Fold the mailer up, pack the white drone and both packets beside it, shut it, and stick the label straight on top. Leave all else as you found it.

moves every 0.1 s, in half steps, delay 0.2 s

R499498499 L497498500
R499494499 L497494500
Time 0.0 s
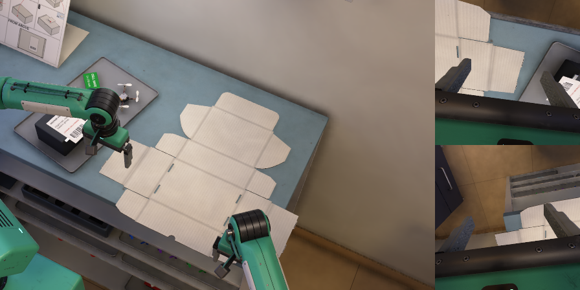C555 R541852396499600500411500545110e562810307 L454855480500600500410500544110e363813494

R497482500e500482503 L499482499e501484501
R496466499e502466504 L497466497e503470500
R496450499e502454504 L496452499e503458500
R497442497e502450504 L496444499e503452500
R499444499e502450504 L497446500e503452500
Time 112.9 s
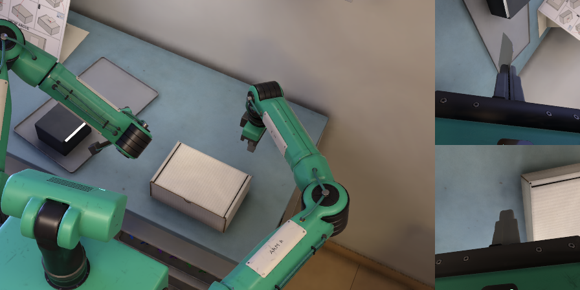C555 R554856488495600492454491412000e580786404 L462842498477564573481423561000e399758484

R463488477485500506500 L626500439499550498500e580500489
R463488477485500506500 L626500437499550498500e574502488
R463488477486500508500 L626500437499550498500e572504484
R468490482488500508500 L624506439500548500500e574508482
R477494485491500505500 L621512440500546500500e570516483
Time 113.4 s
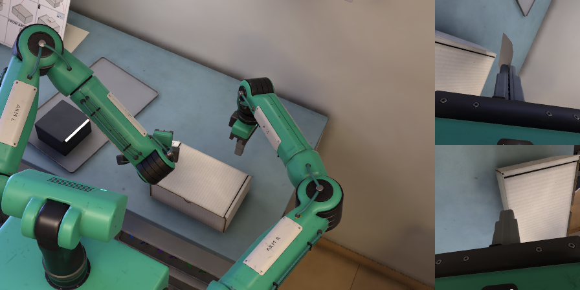C555 R544854483489597478455475414000e577786407 L496842483511564576510423563000e421757481

R487496491494500502500 L600516448500538500500e558520486
L572514462499526498500e544520488
L538508479499514498500
L511502493
hold
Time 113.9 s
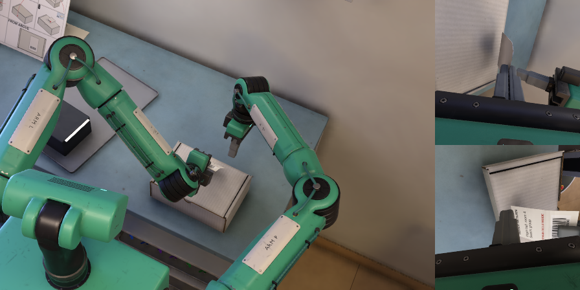C555 R540853481486595473455469416000e576787408 L522845470535564569529423557000e438760477

L498498501
L499500498
L501512498500498500500
L501526496501498502500
L494536487501498502500
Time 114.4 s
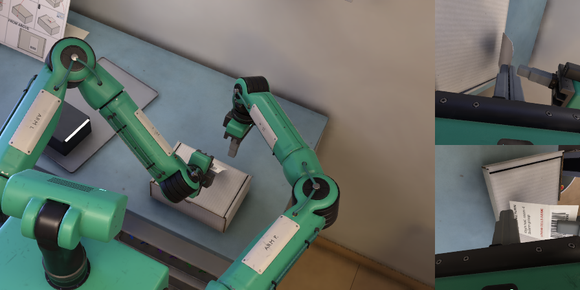C555 R540853481486595473455469416000e576787408 L522846470536564568530423557000e439761477

R495500497 L487538476
R477512492 L484540471
R457528487 L487538476e518528499
R447544481 L489540482e520528497
R452550482 L492536488
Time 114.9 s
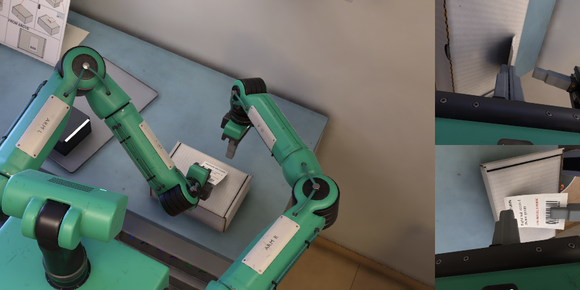C555 R538855480486595473455469416000e576787409 L521856466534564568530423557000e443767477

R467544484501500502500 L496530493
R485532490 L497520497
R496526495
R499524496 L498502499500500500512
R498514499
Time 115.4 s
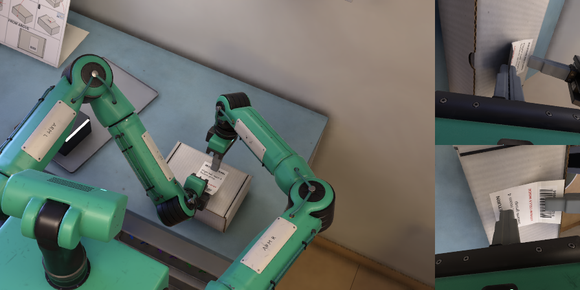C555 R529866477485595473456469416000e575793409 L520864464534564569530423557000e447773476

hold
hold
L499498498
L496490493
L492480486
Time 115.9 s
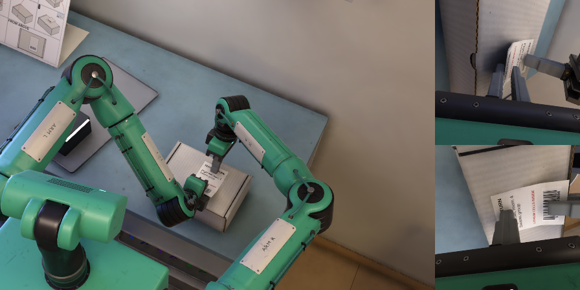C555 R529867477485595473456469416000e574794410 L520864464534564569530423557012e447774476

L485472477
R497504497 L479468475500498500508
R495490489 L457464495500494500500e476472504
R488478478 L433460520500490500520e446462517
R479480462 L420460534500490500500e429462521
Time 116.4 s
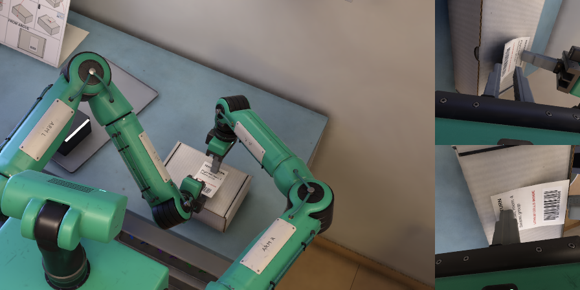C555 R529867477485595473456469416000e574794410 L516858459534564569529423557020e446771476

R472492452 L417464537500490500500e425468520
R479512462 L417468539500490500500
R491522482 L420472540500490500500
R496518495 L433478537500490500500
R497504497 L449484526501492502500
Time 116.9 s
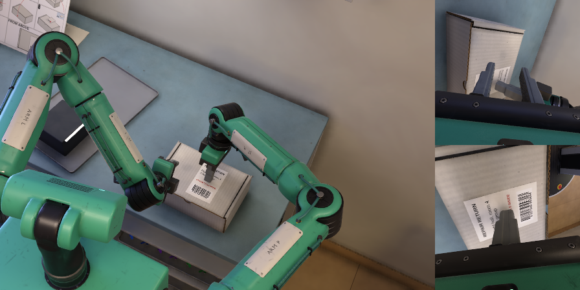C555 R525867468485595473456469416000e579792406 L496849468528564571524423560040e429761481

R495488491 L473490514
R491476482 L490496503
R482478464
R476494451
R481512462
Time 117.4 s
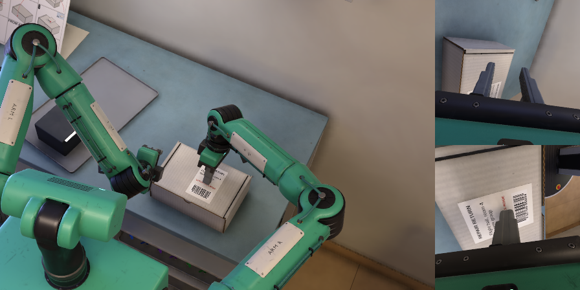C555 R523865466485595473456469416000e580792405 L487846473524565572522424561040e416758483

R491522484
R497518497
R498508499
hold
hold
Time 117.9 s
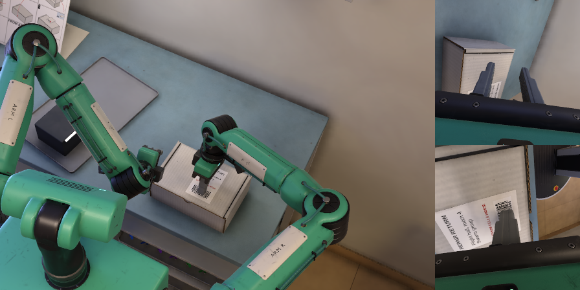C555 R520868460485595473456469416000e582793403 L487846473524565572522424561040e417758483

hold
hold
L498500499
hold
L498498499
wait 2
R499478498500500500540 L491490511502500499520e485488498
R503452495500500500540 L482480524
R514424490500500500540 L475470536
R524408483499500498526 L469464546
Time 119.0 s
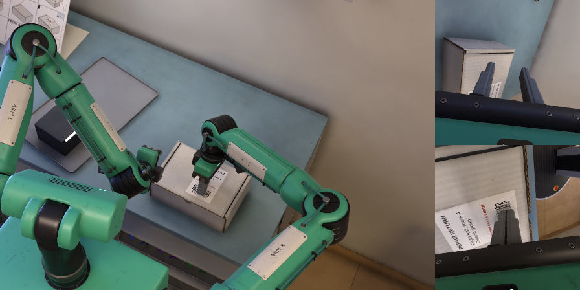C555 R520867460485595473456469416012e582792403 L486846474524564573522423560040e416758483

R536402480 L466460551
R541408476 L466460549
R537424477 L472466541
R528442482 L479474531e448500498
R516468489 L490486515e469508502
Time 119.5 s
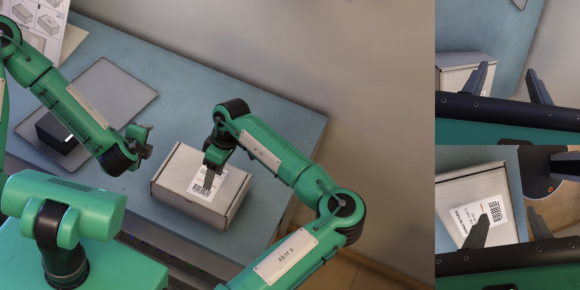C555 R527845456486595473455469416060e587781395 L479837486524564573522423560060e397752482

R505488496 L495494505
hold
hold
hold
hold
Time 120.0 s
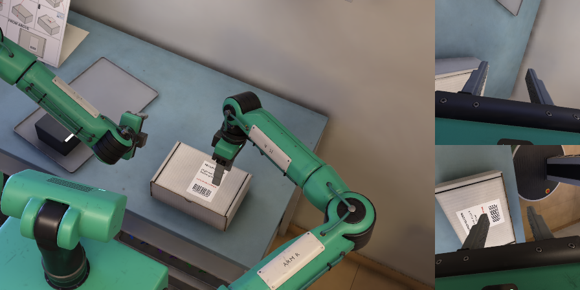C555 R531837454486595473455469416060e590777392 L476834490524564573522423560060e389752481

R499498498
L501498498
hold
hold
hold
hold
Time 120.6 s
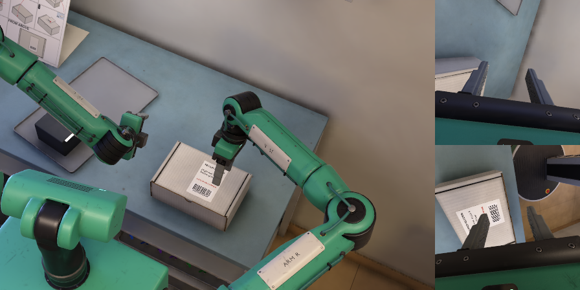C555 R531837454486595473455469416060e590777392 L476834490524564573522423560060e390752481

hold
hold
hold
hold
hold
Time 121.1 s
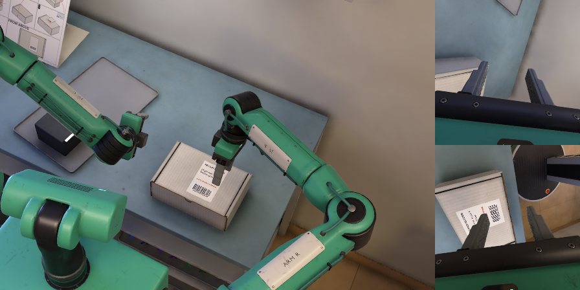C555 R531837454486595473455469416060e590777392 L476834490524564573522423560060e390752481

hold
hold
hold
hold
hold
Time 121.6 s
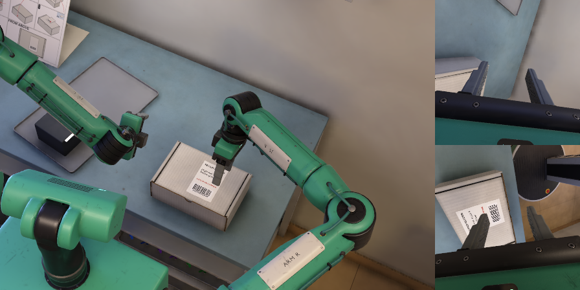C555 R531837454486595473455469416060e590777392 L476834490524564573522423560060e390752481

done
